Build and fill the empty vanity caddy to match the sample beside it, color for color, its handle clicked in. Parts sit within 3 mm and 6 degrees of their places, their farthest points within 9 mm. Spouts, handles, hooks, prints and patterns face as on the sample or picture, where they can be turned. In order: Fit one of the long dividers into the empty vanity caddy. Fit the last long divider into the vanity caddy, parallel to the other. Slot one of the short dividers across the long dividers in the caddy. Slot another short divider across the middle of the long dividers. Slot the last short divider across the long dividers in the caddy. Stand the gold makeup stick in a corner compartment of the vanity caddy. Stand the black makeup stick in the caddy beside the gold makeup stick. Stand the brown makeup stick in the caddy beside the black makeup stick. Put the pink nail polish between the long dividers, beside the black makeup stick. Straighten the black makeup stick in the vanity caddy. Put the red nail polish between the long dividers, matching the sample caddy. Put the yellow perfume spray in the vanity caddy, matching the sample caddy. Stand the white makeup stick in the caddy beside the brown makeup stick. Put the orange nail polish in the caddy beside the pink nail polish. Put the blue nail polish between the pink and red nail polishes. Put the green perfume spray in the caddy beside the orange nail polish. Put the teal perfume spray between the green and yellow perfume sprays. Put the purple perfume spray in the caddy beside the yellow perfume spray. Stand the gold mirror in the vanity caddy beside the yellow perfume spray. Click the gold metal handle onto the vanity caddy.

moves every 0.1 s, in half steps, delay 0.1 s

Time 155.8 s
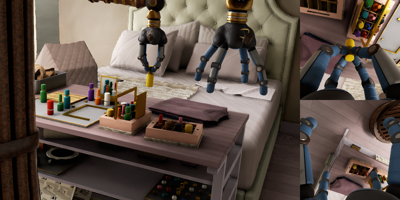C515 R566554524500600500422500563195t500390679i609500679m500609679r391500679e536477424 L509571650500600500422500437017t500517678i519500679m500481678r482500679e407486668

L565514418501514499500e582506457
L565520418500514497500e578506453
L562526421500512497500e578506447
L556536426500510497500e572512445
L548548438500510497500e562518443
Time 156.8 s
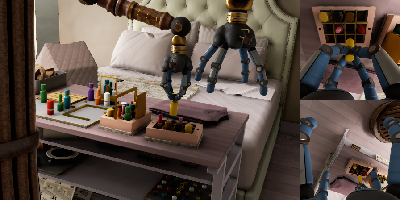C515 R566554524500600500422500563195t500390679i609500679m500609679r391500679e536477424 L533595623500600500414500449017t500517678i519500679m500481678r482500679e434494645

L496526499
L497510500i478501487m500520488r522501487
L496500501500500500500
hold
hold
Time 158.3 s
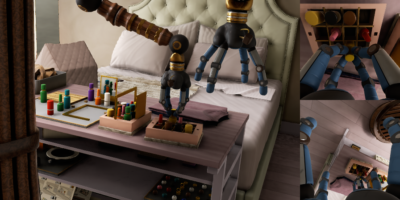C515 R566554524500600500422500563195t500390679i609500679m500609679r391500679e536477424 L532610623500600500414500450017t500517678i519500679m501481678r482500679e436500639

L497500500
hold
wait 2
Lt500493497i488500494m500510495r512501494
L497500500t500501500i499500500m500501500r501500500
Li501500500m500499500r499500500
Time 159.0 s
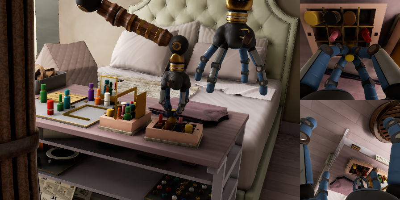C515 R566554524500600500422500563195t500390679i609500679m500609679r391500679e536477424 L532610623500600500414500450018t500518679i519500679m501481678r482500679e436500638

L496496499t500501500i501500500m500498500r498500500
Lt500501499i502500499m500498499r498500499
L497494500t500502499i502500499m500498499r498500499
L497484500t500509499i509500499m500492500r491500499
L497470500t500512501i512500500m500488501r488500500
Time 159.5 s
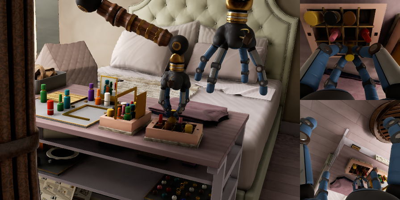C515 R566554524500600500422500563195t500390679i609500679m500609679r391500679e536477424 L532609623500600500414500450024t500521678i522500679m501478678r479500679e436500639

L494452503m500491501
L487440510i506500501e492476531
L469436528503502500500t500502500e475474548
L451442547506502500500e455478557
L435452562506502500500e439484558
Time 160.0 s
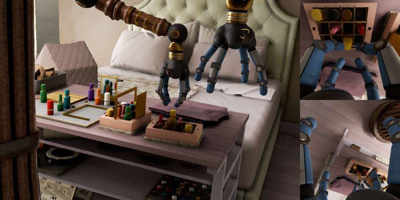C515 R566554524500600500422500563195t500390679i609500679m500609679r391500679e536477424 L528596627501600502413502450045t500532679i533500679m501468679r468500679e428494651

L428464569506504500500e431486555
L425472572506504500500e428486553
L425478575507502499500e427486548
L425482575507502499500e427488543
L424486574506504500500e427488537
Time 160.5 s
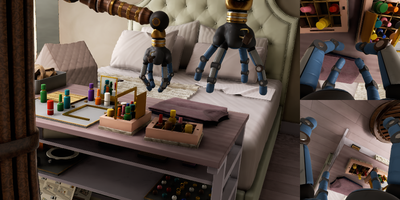C515 R566554524500600500422500563195t500390679i609500679m500609679r391500679e536477424 L509587646503600508412507453045t500533679i533500679m501468679r468500679e406491666

L422490575506504500500e425486533
L422492575507502499500e425486530
L422496575507502499500e427486526
L422498575507504499500e428486521
L424500577507504499500e427486517
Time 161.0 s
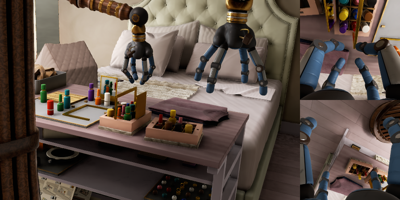C515 R566554524500600500422500563195t500390679i609500679m500609679r391500679e536477424 L489585667506599514411511456045t500533679i533500679m501468679r467500679e383487674

L424506574507502499500e428488513
L424508574507502499500e431488510
L424510574507504499500e431490507
L424516574507504499500e434494502
L425522572506502497500e439494499
